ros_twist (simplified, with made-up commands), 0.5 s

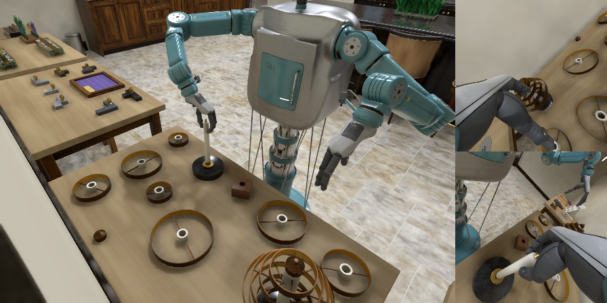R 425 -100 983, -1 -1 -100, -11 99 -1, 29, tips 15 25 124, 21 69 125, 4 69 125. L 439 419 1096, 0 0 -100, -100 0 0, 96, tips 15 12 123, 21 -106 124, 4 -106 125. Base. Camera 975 598 1542, -55 -57 -61, -73 69 1

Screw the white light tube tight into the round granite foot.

right_twist: {linear: {x: -0.001, y: -0.001, z: -0.001}, angular: {x: 0.01, y: 0.00, z: 0.71}}
right_gripper: {position: 0.029}
right_thumb: {thumb_x: 0.000, thumb_y: 0.000, thumb_z: 0.000}
right_index: {index_x: 0.000, index_y: 0.000, index_z: 0.000}
right_middle: {middle_x: 0.000, middle_y: 0.000, middle_z: 0.000}
left_twist: {linear: {x: 0.000, y: 0.000, z: 0.000}, angular: {x: 0.00, y: 0.00, z: 0.00}}
left_gripper: {position: 0.096}
left_thumb: {thumb_x: 0.000, thumb_y: 0.000, thumb_z: 0.000}
left_index: {index_x: 0.000, index_y: 0.000, index_z: 0.000}
left_middle: {middle_x: 0.000, middle_y: 0.000, middle_z: 0.000}
cmd_vel: {linear: {x: 0.000, y: 0.000}, angular: {z: 0.000}}
